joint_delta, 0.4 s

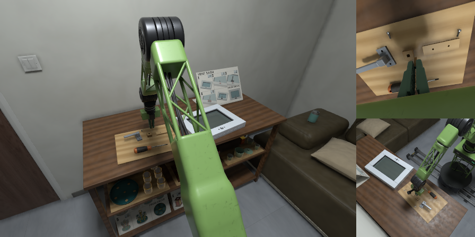R joints 4 44 97 0 38 -2, 895 -62 69, 0 0 -100, -4 -100 0, 6. Torso joints 598. Camera 20 158 738, 75 -35 -56, -42 -91 0

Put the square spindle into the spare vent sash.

R568485518503497311494
